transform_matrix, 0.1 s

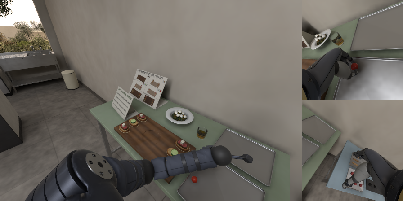R 500 -261 313, 0 0 -100, 100 0 0, 96, tips 15 -12 123, 21 106 124, 4 106 125, -13 107 122, -28 104 102. L 599 155 20, 8 -11 -99, -79 -61 0, 12, tips 15 -29 125, 15 -67 126, 6 -44 74, -10 -40 66, -22 -39 59. Base. Camera 107 70 620, 54 67 -51, 78 -63 0
right matrix: 0.000 1.000 -0.002 0.500 1.000 0.000 0.000 -0.261 0.000 -0.002 -1.000 0.313; gripper: 0.096; thumb: 0.015 -0.012 0.123; index: 0.021 0.106 0.124; middle: 0.004 0.106 0.125; ring: -0.013 0.107 0.122; little: -0.028 0.104 0.102
left matrix: 0.607 -0.790 0.085 0.599 -0.783 -0.613 -0.107 0.155 0.136 -0.002 -0.991 0.020; gripper: 0.012; thumb: 0.015 -0.029 0.125; index: 0.015 -0.067 0.126; middle: 0.006 -0.044 0.074; ring: -0.010 -0.040 0.066; little: -0.022 -0.039 0.059
base: 0.000 0.000 0.000

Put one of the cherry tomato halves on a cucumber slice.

right matrix: 0.000 1.000 -0.002 0.501 1.000 0.000 -0.001 -0.260 -0.001 -0.002 -1.000 0.313
left matrix: 0.607 -0.790 0.085 0.599 -0.783 -0.613 -0.107 0.156 0.136 -0.002 -0.991 0.040; gripper: 0.000; thumb: 0.015 -0.035 0.123; index: 0.015 -0.060 0.124; middle: 0.006 -0.044 0.071; ring: -0.010 -0.040 0.063; little: -0.021 -0.040 0.057
